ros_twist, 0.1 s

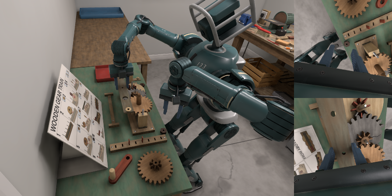R 477 -50 145, 0 0 -100, -100 -1 0, 43. L 314 226 184, 1 0 -100, 80 -60 1, 44. Base. Camera 569 712 694, -22 -74 -63, -97 25 4

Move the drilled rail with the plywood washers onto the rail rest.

right_twist: {linear: {x: 0.071, y: -0.001, z: -0.079}, angular: {x: 0.00, y: 0.00, z: 0.00}}
right_gripper: {position: 0.031}
left_twist: {linear: {x: 0.000, y: 0.000, z: 0.000}, angular: {x: 0.00, y: 0.00, z: 0.00}}
left_gripper: {position: 0.044}
cmd_vel: {linear: {x: 0.000, y: 0.000}, angular: {z: 0.00}}
